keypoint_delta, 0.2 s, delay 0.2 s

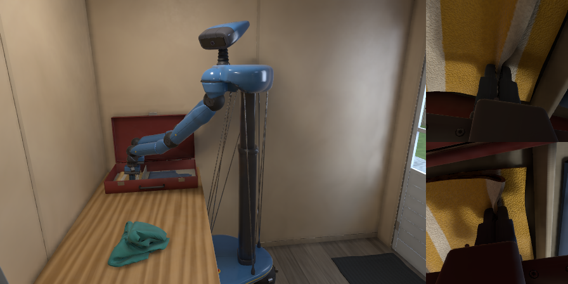R -558 751 1887, -5 100 -1, 99 5 12, 4. L -547 751 1697, -10 100 -1, 99 10 11, 7. Base. Camera 785, -1 27 96, 100 2 0

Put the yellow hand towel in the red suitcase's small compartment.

R494501500505500500496499499 L494501499505501500496500499 B500500500
